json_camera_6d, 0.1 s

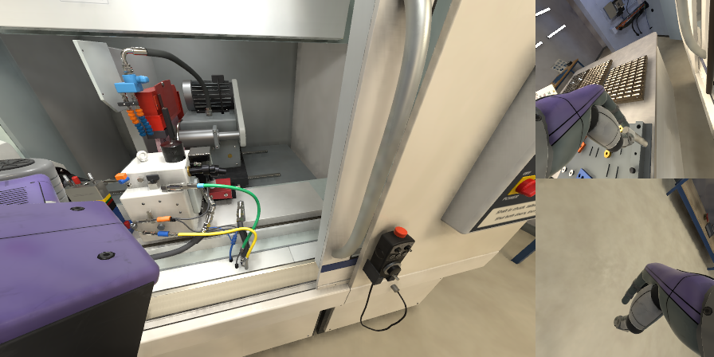R 331 838 196, -32 93 15, 90 25 34, 13, tips 14 27 125, 15 67 125, 6 43 74, -10 40 66. L -695 282 146, 0 86 51, 71 -36 60, 3, tips 15 -34 124, 16 -58 126, 6 -45 63, -11 -43 56. Base. Head 37 31. Camera 1457, 0 -85 -52
{"right": {"position": [0.331, 0.838, 0.196], "rotation": [-0.283, -0.249, 0.926, 0.904, 0.252, 0.344], "gripper": 0.013, "thumb": [0.014, 0.027, 0.125], "index": [0.015, 0.067, 0.125], "middle": [0.006, 0.043, 0.074], "ring": [-0.010, 0.040, 0.066]}, "left": {"position": [-0.695, 0.282, 0.146], "rotation": [-0.700, -0.369, 0.611, 0.714, -0.357, 0.602], "gripper": 0.003, "thumb": [0.015, -0.034, 0.124], "index": [0.016, -0.058, 0.126], "middle": [0.006, -0.045, 0.063], "ring": [-0.011, -0.043, 0.056]}, "base": [0.000, 0.000, 0.000], "head": [0.649, 0.549]}

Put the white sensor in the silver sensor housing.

{"right": {"position": [0.331, 0.838, 0.196], "rotation": [-0.283, -0.250, 0.926, 0.904, 0.252, 0.344], "gripper": 0.013, "thumb": [0.015, 0.028, 0.124], "index": [0.015, 0.066, 0.125], "middle": [0.006, 0.043, 0.074], "ring": [-0.010, 0.040, 0.066]}, "left": {"position": [-0.686, 0.231, 0.172], "rotation": [-0.587, -0.420, 0.693, 0.810, -0.309, 0.499], "gripper": 0.000, "thumb": [0.016, -0.044, 0.121], "index": [0.018, -0.048, 0.122], "middle": [0.006, -0.045, 0.062], "ring": [-0.011, -0.043, 0.056]}, "base": [0.000, 0.000, 0.000], "head": [0.649, 0.549]}
